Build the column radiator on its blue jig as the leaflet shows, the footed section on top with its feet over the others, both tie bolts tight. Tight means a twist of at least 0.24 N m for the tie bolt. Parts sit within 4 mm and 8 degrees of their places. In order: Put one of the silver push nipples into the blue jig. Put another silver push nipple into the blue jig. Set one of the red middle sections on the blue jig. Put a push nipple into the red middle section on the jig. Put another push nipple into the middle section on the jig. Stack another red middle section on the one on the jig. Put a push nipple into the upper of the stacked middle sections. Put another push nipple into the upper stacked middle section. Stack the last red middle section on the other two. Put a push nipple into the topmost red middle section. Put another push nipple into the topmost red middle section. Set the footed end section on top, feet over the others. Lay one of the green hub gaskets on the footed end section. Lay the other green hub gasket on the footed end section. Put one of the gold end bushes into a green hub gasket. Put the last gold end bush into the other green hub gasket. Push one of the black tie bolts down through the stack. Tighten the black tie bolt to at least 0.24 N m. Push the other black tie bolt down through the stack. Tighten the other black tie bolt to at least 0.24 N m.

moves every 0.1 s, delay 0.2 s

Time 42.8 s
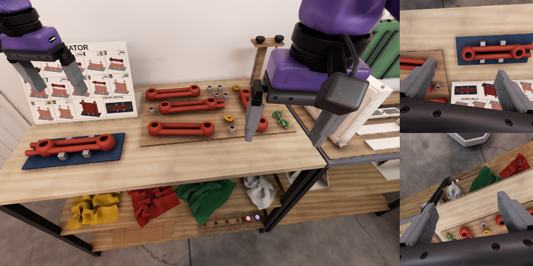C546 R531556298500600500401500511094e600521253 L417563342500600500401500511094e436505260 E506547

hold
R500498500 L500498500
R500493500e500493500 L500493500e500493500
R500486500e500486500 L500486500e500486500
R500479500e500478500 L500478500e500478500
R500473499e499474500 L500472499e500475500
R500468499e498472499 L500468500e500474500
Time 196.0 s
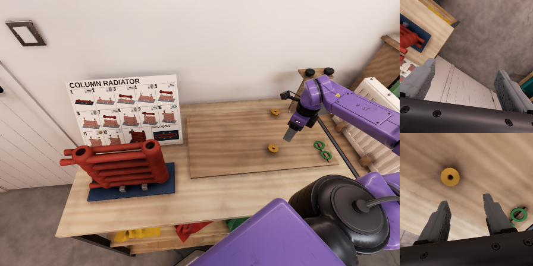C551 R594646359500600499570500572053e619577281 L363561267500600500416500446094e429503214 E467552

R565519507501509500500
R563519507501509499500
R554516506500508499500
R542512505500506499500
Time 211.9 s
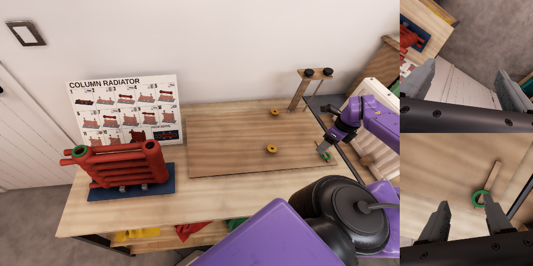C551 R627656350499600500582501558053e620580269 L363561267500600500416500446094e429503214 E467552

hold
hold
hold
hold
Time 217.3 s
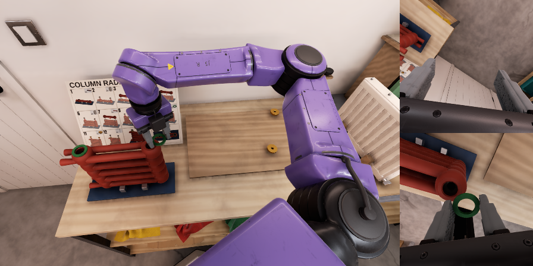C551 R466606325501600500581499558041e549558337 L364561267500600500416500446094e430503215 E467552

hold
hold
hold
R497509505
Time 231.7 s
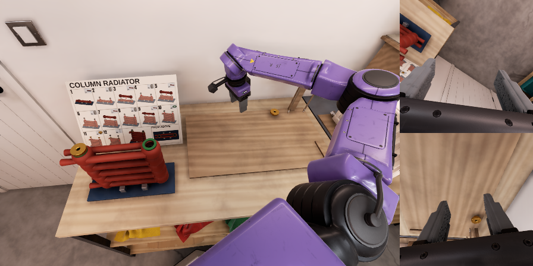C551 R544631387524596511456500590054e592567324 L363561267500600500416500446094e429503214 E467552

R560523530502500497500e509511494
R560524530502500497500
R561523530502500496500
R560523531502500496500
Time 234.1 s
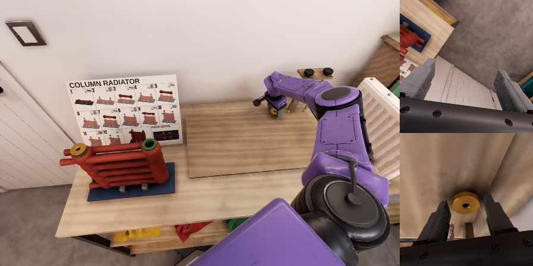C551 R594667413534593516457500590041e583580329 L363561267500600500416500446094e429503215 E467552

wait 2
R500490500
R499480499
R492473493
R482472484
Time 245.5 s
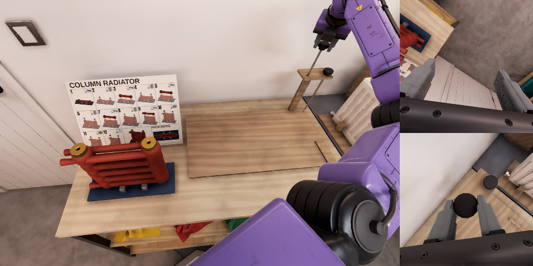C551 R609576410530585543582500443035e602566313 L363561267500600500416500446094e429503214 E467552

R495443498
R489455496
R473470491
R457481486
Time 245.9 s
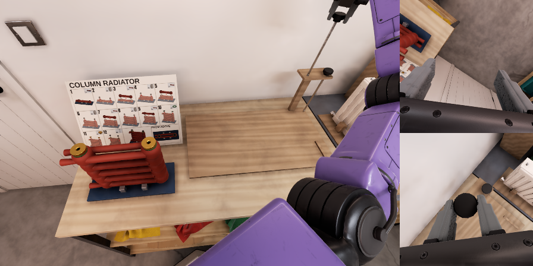C551 R608555410529585543582500443035e595556318 L363561267500600500416500446094e429503214 E467552

R443491482
R437496480
R434500479
R433501478
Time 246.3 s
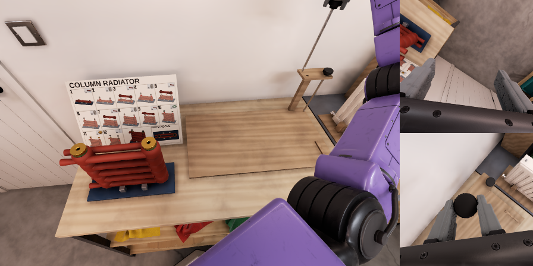C551 R594548406530585544582500443035e594554318 L363561267500600500416500446094e429503214 E467552

R433502479e490496507
R434502479e488490506
R434502478e486485505
R434501477e485478502
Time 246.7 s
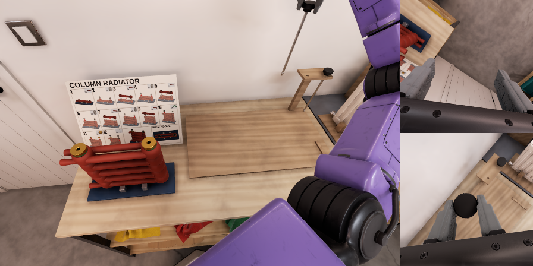C551 R571548398530585544582500443035e592553320 L363561267500600500416500446094e429503214 E467552

R435501475500499500500e483476502
R436501473e481475501
R437502471e479474500
R438501469e476472499
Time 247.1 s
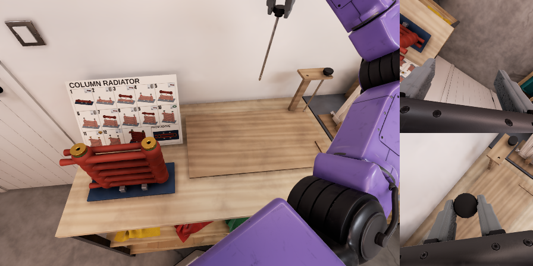C551 R549549391530585544582500443035e586545321 L363561267500600500416500446094e429503214 E467552

R439502467e474472499
R440501465e472473499
R441501463e470474498
R442502462e467476498
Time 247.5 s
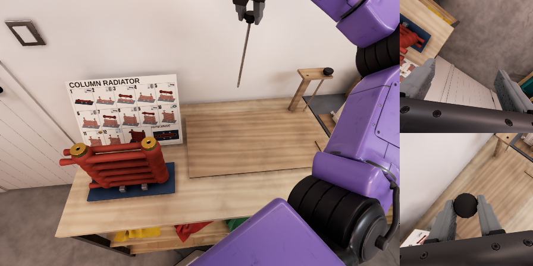C551 R528549380530585544583500444035e578535320 L363561267500600500416500446094e429503214 E467552

R442502460e465476496
R443502460e463478496
R444502458e461479493
R446502457e460481493
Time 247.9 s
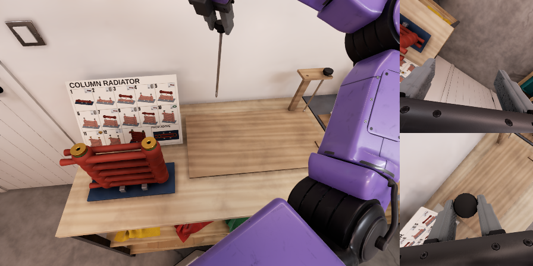C551 R508550368530585544583500444035e566527319 L363561267500600500416500446094e429503214 E467552

R447502455e459481489
R447501455e457484489
R448501454e456485486
R449501453e455487484
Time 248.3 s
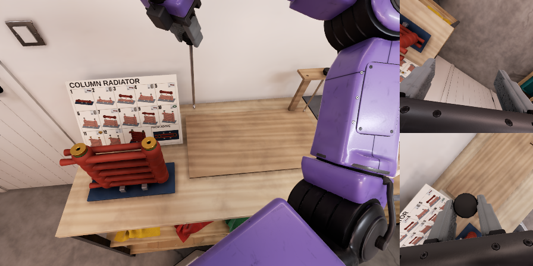C551 R489551353530585544583500444035e552521316 L363561267500600500416500446094e429503214 E467552

R450502452e455489482
R452502453500499501500e455493481
R459502459e461495481
R468501467e470495482
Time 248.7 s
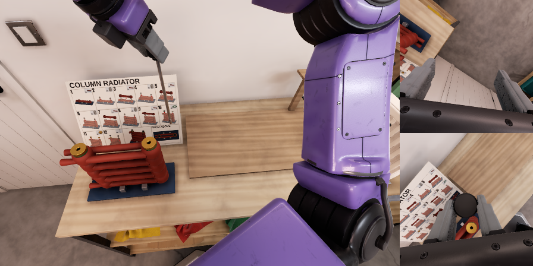C551 R472551337530585544583500444035e536517310 L363561267500600500416500446094e429503214 E467552

R481500480e482496487
hold
hold
hold
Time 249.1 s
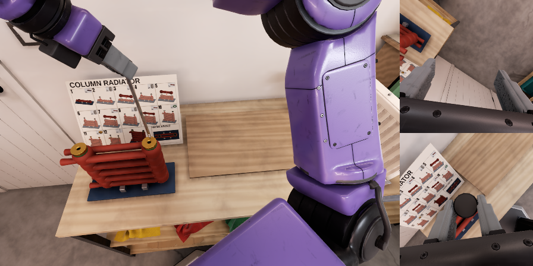C551 R461551327530585544583500444035e529515306 L364561267500600500416500446094e430503215 E467552

hold
R499504500
R499508500
R500512500499500500500
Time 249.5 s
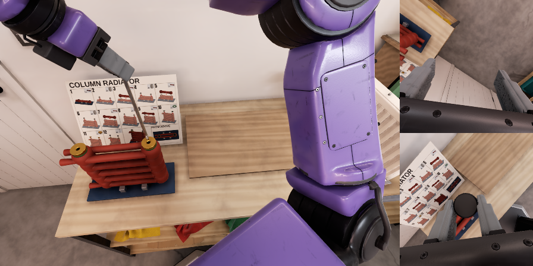C551 R461551327529585544583500444035e528515306 L363561267500600500416500446094e429503214 E467552

R501513501
R501509501
hold
hold
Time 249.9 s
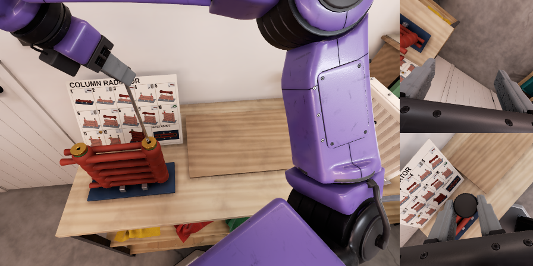C551 R461555327529585543583500444035e529517308 L363561267500600500416500446094e429503215 E467552

hold
hold
hold
R500514500
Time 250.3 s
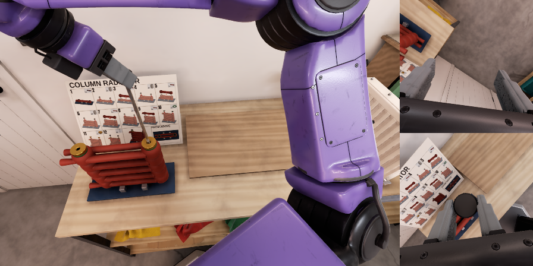C551 R461556327529585543583500444035e528517309 L363561267500600500416500446094e429503215 E467552

R500529500
R500548500
R500559500
R500566500
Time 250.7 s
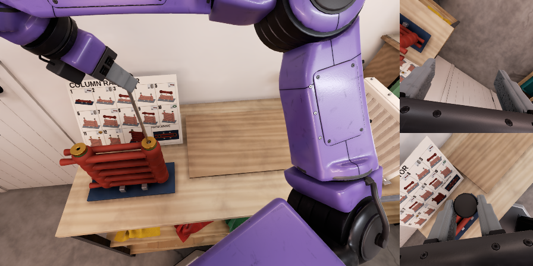C551 R461562327529585543583500444035e528521313 L363561267500600500416500446094e429503215 E467552

R500569499
R500568499
R501566499
R501556499
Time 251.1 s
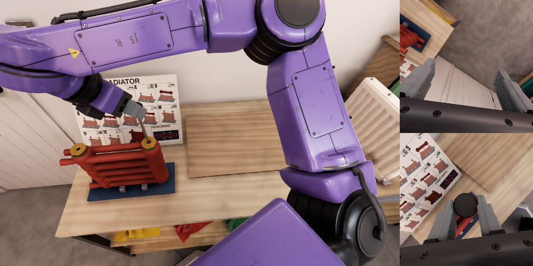C551 R461584327529585543583500444035e526533323 L363561267500600500416500446094e429503214 E467552

R500544499
R500531499
R500522499
R500513499
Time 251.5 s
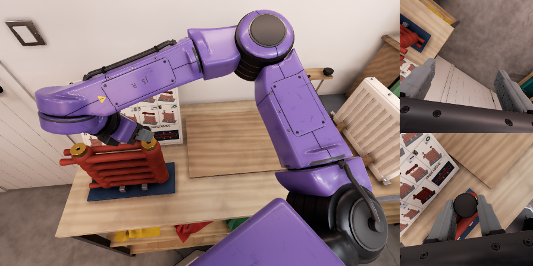C551 R461603327530585543583500444035e524543328 L363561267500600500416500446094e429503214 E467552

R500506499
hold
hold
R499501501500500500515
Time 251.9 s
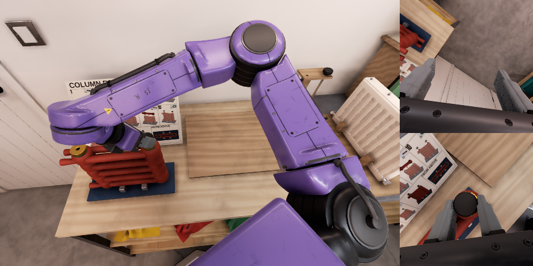C551 R461607327529585543583500444035e523545329 L363561267500600500416500446094e429503215 E467552

hold
hold
hold
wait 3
R500499500
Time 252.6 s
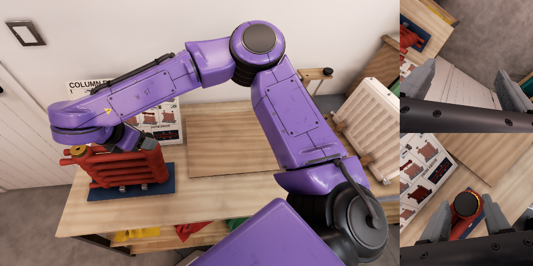C551 R461608327529585543583500444050e523545329 L363561267500600500416500446094e429503214 E467552

hold
hold
hold
hold
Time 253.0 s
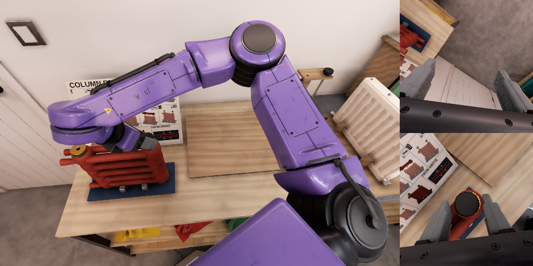C551 R461608327529585543583500444050e523545329 L363561267500600500416500446094e429503215 E467552

R500500500495491503500
R501500499489481506500
R501501499484465506500
R502501500482452505500
R501501500482443502500
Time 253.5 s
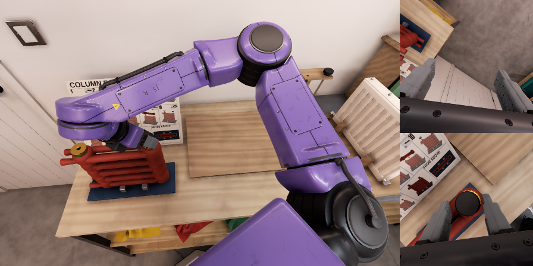C551 R461608327517591539592499461050e531547332 L364561267500600500416500446094e430503215 E467552

R500500500481440500500
R500501499482439497500
R499501500482439494500
R500501500484438490500
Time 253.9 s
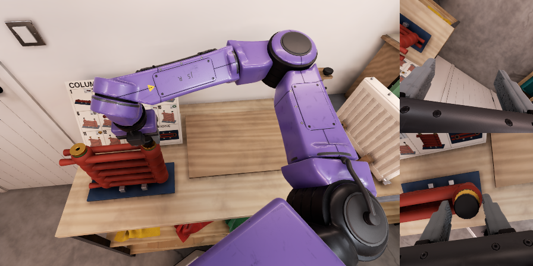C551 R461608326495598521596499529050e545552336 L363561267500600500416500446094e429503214 E467552

R500501500487438488500
R500500500492438491500
R500500499496438495500
R500499500499439499500
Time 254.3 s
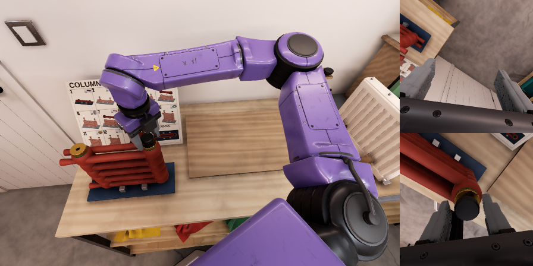C551 R461608326499600501550499586050e545552335 L363561267500600500416500446094e429503214 E467552

R501500500500439500500
R501500500500439500500
R500500500500438500500e499497499
R499500500500438500500
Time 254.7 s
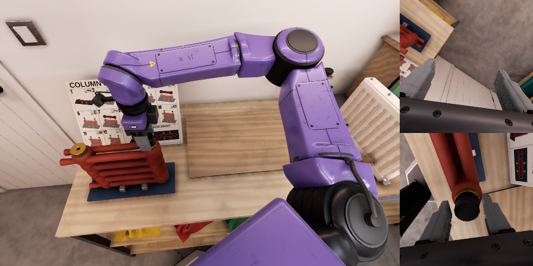C551 R461608327500600500480500598050e545549335 L363561267500600500416500446094e429503215 E467552

R499500500500438500500
R500500500500438500500
R501499500500438500500
R501500500500438500500
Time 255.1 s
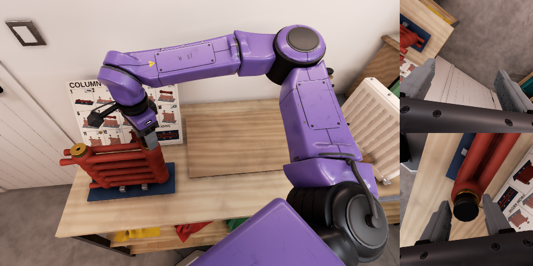C551 R461608327500600500419500558050e545548334 L364561267500600500416500446094e429503214 E467552

R500500500500439500500
R500500499500439500500
R500500500500439500500
R500500500500438500500
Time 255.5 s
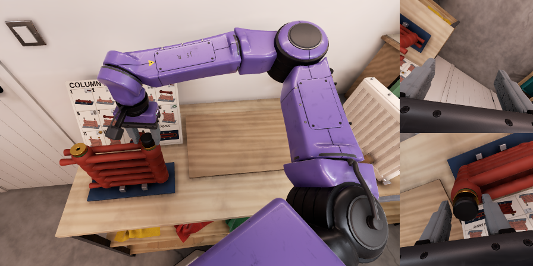C551 R461608326500600500401500489050e544546334 L363561267500600500416500446094e429503214 E467552

R500500500500442500500
R500499500500459500500
R500500500500479500500
hold
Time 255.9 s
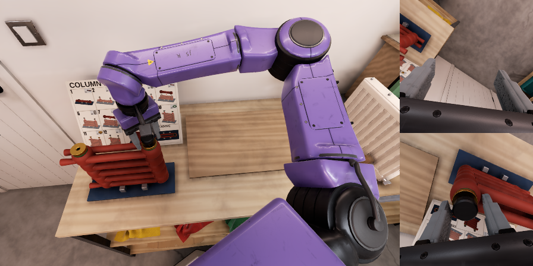C551 R461608326500600500430500429050e544545333 L363561267500600500416500446094e429503215 E467552

R500500500
hold
R501499500500500500476
R501500500500501500500
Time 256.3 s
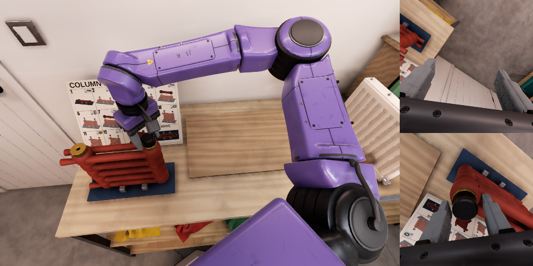C551 R461608327500600499434500425050e544545333 L363561267500600500416500446094e429503214 E467552

R500500499500506500500
R500500499500526500500
R500500499500548500500e501506503
R500500499500565500500
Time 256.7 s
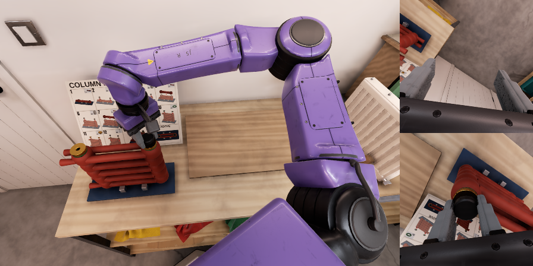C551 R461608327500600500428500431035e544545333 L363561267500600500416500446094e429503214 E467552

R500500499500571500500
R500500499500572500500
R500500499500572500500
R500500499500572500500
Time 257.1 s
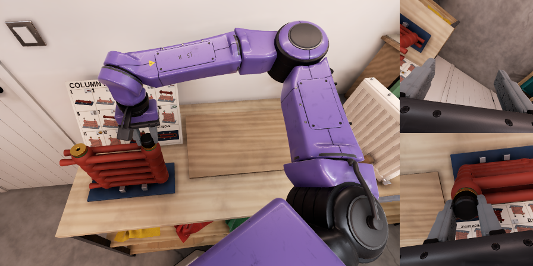C551 R461609327500600500400500504035e545547334 L363561267500600500416500446094e429503214 E467552

R499500499500573500500
R499499499500573500500
R499499499500572500500e499509503
R499499499500572500500
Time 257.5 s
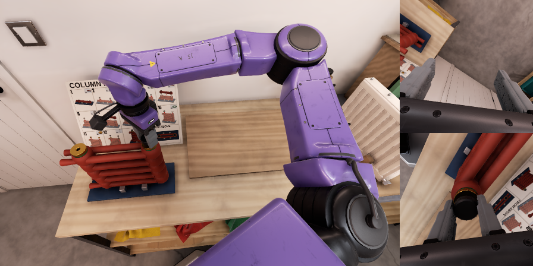C551 R461609327500600500438500579035e545548334 L363561267500600500416500446094e429503214 E467552

R499499499500572500500
R499499499500573500500
R499499499500572500500
R499499499500572500500
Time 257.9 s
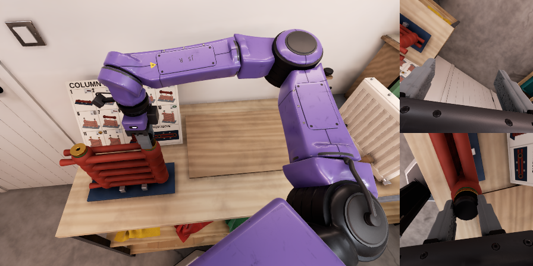C551 R461609327500600500519500598035e545551335 L363561267500600500416500446094e429503214 E467552

R499499500500572500500
R499499500500573500500
R499499500500573500500
R499499500500573500500e500512503
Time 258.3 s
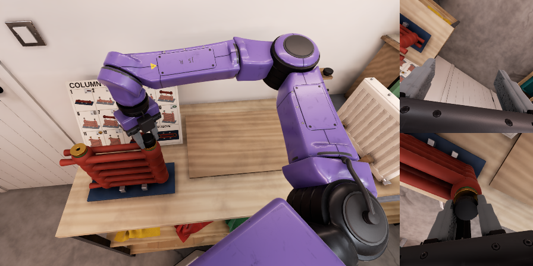C551 R461609326500600500587500549035e545554336 L363561267500600500416500446094e429503214 E467552

R499499500500572500500
R499499500500572500500
R500499500501572500500
R500499500500572500500
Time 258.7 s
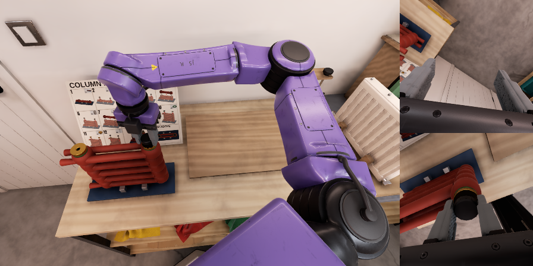C551 R461609326500600500594500465035e544557337 L363561267500600500416500446094e429503214 E467552

R500499500500572500500
R500499500500572500500
R500499500500569500500
R500499499500549500500
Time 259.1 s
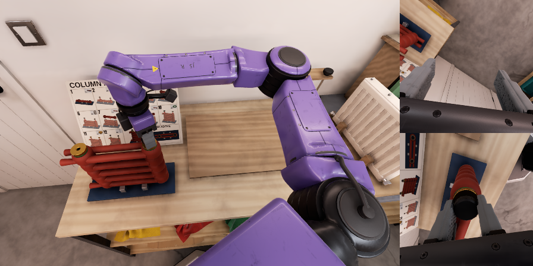C551 R461609327500600500535500406035e544561338 L364561267500600500416500446094e429503214 E467552

hold
hold
R500499499500501500500
hold
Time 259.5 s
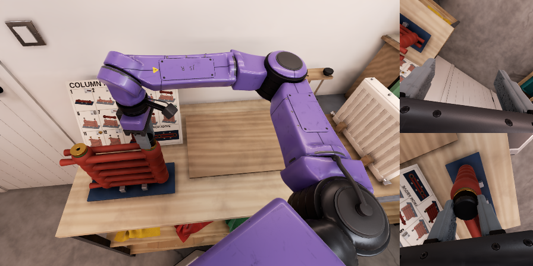C551 R461609327500600500493500400035e544563338 L363561267500600500416500446094e429503214 E467552

R500499499500500500515
R500499499500496500512
R500499499500488500500
R500500500500469500500
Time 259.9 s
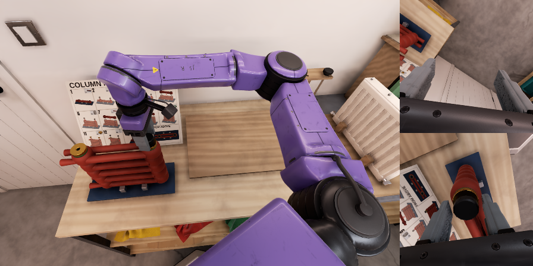C551 R461609326500600500493500400047e544563338 L363561267500600500416500446094e429503214 E467552

R500500501500449500500
R501500501500435500500
R501499500500430500500
R501500499500429500500
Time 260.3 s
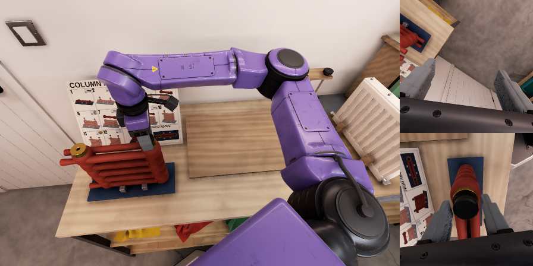C551 R461609327500600500542500409047e544560338 L363561267500600500416500446094e429503214 E467552

R500500500500429500500
R500500500500429500500e500492498
R500500500500429500500
R500499500500429500500
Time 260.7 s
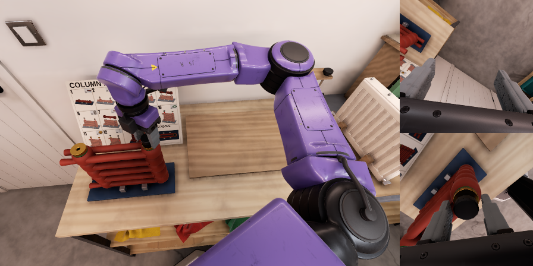C551 R461609327500600500596499472047e544556337 L363561267500600500416500446094e429503215 E467552

R500500500500429500500
R500499500500430500500
R500500500500430500500
R500499500500429500500
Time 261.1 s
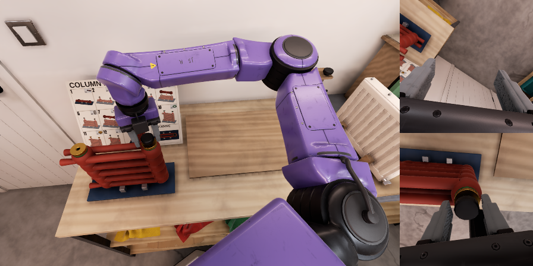C551 R461609327500600500585500553047e544553336 L363561267500600500416500446094e429503215 E467552

R500500500500429500500
R500500500500429500500
R500500500500429500500e501497499
R500500500500429500500
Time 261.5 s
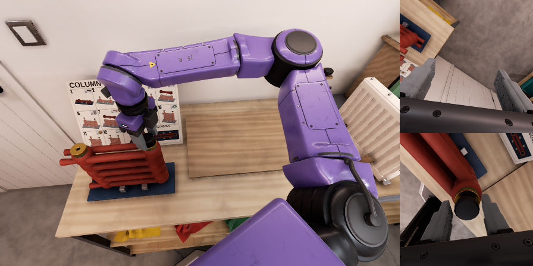C551 R461608327500600500516500599047e545550335 L363561267500600500416500446094e429503214 E467552

R500499500499429500500
R500500500499429500500
R500500500500429500500
R500500499500429500500
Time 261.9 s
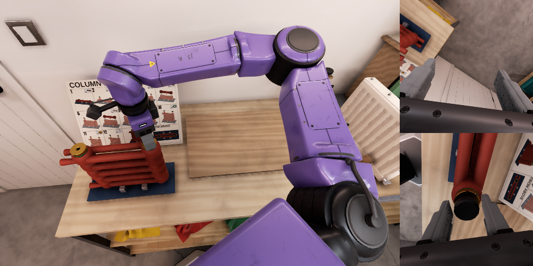C551 R461608327500600500437500577047e545549335 L363561267500600500416500446094e429503214 E467552

R500499499500429500500
R500500500500429500500
R500500500500429500500
R501500500500429500500
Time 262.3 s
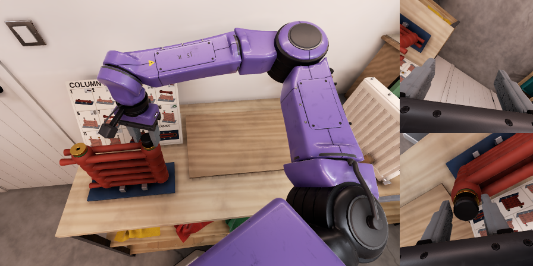C551 R461608326500600500400500503047e545546334 L363561267500600500416500446094e429503215 E467552

R500500500500434500479
R500500500500457500500
R500500500500488500500
R499500500500524500500
